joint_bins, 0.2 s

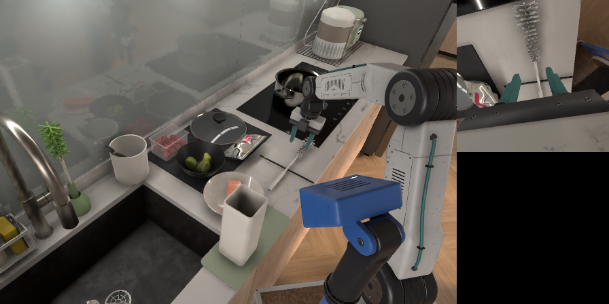R joints -3 19 104 3 57 44, 794 5 88, -1 4 -100, -67 -74 -2, 52. Camera -54 471 808, 74 -17 -65, -16 -98 8

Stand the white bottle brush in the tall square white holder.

134 132 124 131 133 128 120
